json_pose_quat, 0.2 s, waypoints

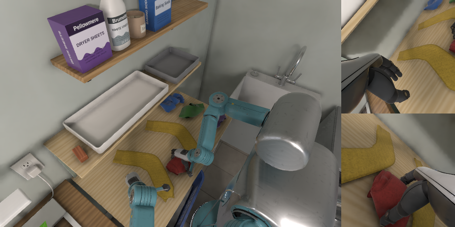R 408 21 881, 0 0 -100, 99 -15 0, 90, tips 15 -4 125, 21 99 126, 4 103 125. L 455 280 1014, 0 1 -100, -95 32 0, 37, tips 15 -21 124, 21 -73 125, 4 -73 125. Base. Camera 205 432 1787, 37 -55 -75, -81 -58 3
{"right": {"position": [0.408, 0.021, 0.881], "rotation": [0.000, 0.757, 0.653, 0.000], "gripper": 0.090, "thumb": [0.015, -0.004, 0.125], "index": [0.021, 0.099, 0.126], "middle": [0.004, 0.103, 0.125]}, "left": {"position": [0.455, 0.280, 1.014], "rotation": [0.002, -0.581, 0.814, 0.003], "gripper": 0.037, "thumb": [0.015, -0.021, 0.124], "index": [0.021, -0.073, 0.125], "middle": [0.004, -0.073, 0.125]}, "base": [0.000, 0.000, 0.000]}

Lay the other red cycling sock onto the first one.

{"right": {"position": [0.408, 0.020, 0.880], "gripper": 0.062, "thumb": [0.015, 0.015, 0.127], "index": [0.021, 0.088, 0.128], "middle": [0.004, 0.097, 0.126]}, "left": {"thumb": [0.015, -0.020, 0.124], "middle": [0.004, -0.074, 0.125]}}
